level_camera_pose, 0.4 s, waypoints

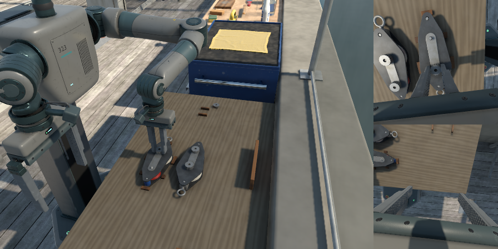R -301 476 433, 0 100 0, -32 0 -95, 128. L -129 687 769, 0 100 1, -96 0 29, 28. Base. Camera 739, -3 60 80, 100 4 0
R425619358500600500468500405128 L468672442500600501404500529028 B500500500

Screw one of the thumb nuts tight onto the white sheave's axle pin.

L468672442500600501405500469038
